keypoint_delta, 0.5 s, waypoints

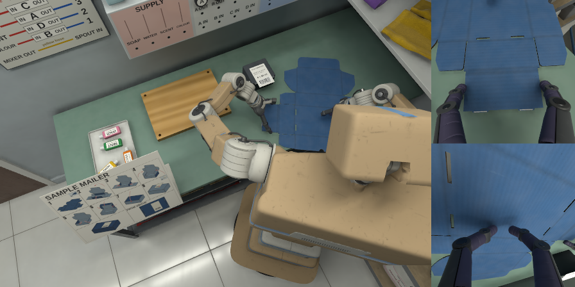R 461 1143 599, -24 94 26, -97 -20 -17, 19, tips 0 -18 146, 0 18 147. L 204 1157 598, 55 83 -7, -12 -1 -99, 126, tips 0 74 145, 0 -75 146. Base. Camera 1173, -4 93 38, 100 4 0

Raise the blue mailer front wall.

R500516499504501501495499500t500500500i500500500 L500461499499499500500499500t500507496i500494497 B500500500
